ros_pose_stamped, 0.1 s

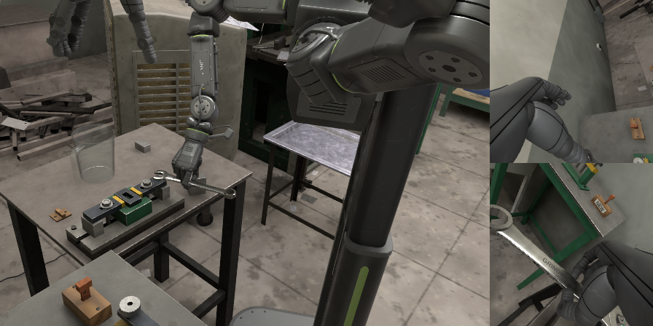R 348 -18 886, 2 0 -100, 18 98 1, 6, tips 14 26 90, 15 51 91, 5 37 53, -8 35 47, -18 35 43. L 333 425 1380, 0 0 -100, -100 0 0, 81, tips 13 10 103, 18 -89 104, 3 -90 105, -11 -90 102, -24 -88 86. Base. Camera 107 901 1548, 10 -85 -52, -98 -16 8
right_pose: {position: {x: 0.3482, y: -0.0182, z: 0.8858}, orientation: {x: 0.092, y: 0.996, z: 0.002, w: 0.008}}
right_gripper: {position: 0.0061}
right_thumb: {thumb_x: 0.0144, thumb_y: 0.0257, thumb_z: 0.0902}
right_index: {index_x: 0.0152, index_y: 0.0514, index_z: 0.0907}
right_middle: {middle_x: 0.0052, middle_y: 0.0374, middle_z: 0.0528}
right_ring: {ring_x: -0.0081, ring_y: 0.0352, ring_z: 0.0473}
right_little: {little_x: -0.0184, little_y: 0.0349, little_z: 0.0425}
left_pose: {position: {x: 0.3326, y: 0.4250, z: 1.3801}, orientation: {x: 0.707, y: -0.707, z: 0.000, w: 0.002}}
left_gripper: {position: 0.0806}
left_thumb: {thumb_x: 0.0126, thumb_y: 0.0104, thumb_z: 0.1033}
left_index: {index_x: 0.0177, index_y: -0.0891, index_z: 0.1042}
left_middle: {middle_x: 0.0034, middle_y: -0.0896, middle_z: 0.1052}
left_ring: {ring_x: -0.0105, ring_y: -0.0901, ring_z: 0.1021}
left_little: {little_x: -0.0236, little_y: -0.0879, little_z: 0.0857}
base: {forward: 0.0000, left: 0.0000, turn_left: 0.000}

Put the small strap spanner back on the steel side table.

right_pose: {position: {x: 0.3676, y: -0.0763, z: 0.8794}, orientation: {x: 0.121, y: 0.993, z: 0.002, w: 0.008}}
right_gripper: {position: 0.0000}
right_thumb: {thumb_x: 0.0174, thumb_y: 0.0475, thumb_z: 0.0771}
right_index: {index_x: 0.0191, index_y: 0.0327, index_z: 0.0783}
right_middle: {middle_x: 0.0052, middle_y: 0.0374, middle_z: 0.0527}
right_ring: {ring_x: -0.0081, ring_y: 0.0349, ring_z: 0.0477}
right_little: {little_x: -0.0182, little_y: 0.0349, little_z: 0.0424}
left_pose: {position: {x: 0.3329, y: 0.4242, z: 1.3803}, orientation: {x: 0.707, y: -0.707, z: 0.000, w: 0.001}}
base: {forward: -0.0001, left: -0.0002, turn_left: 0.000}
